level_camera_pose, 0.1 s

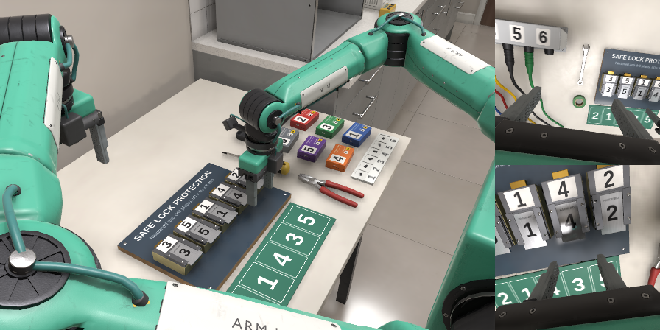R 30 645 749, 0 100 0, 53 0 85, 60. L -272 422 530, 0 100 0, 56 0 83, 110. Camera 1532, 0 61 80, 100 0 0
R508661437500600500553500585060 L432606383500600500556500583110

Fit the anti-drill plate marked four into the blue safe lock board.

R512651434500600500553500585060 L432606382500600500556500583110
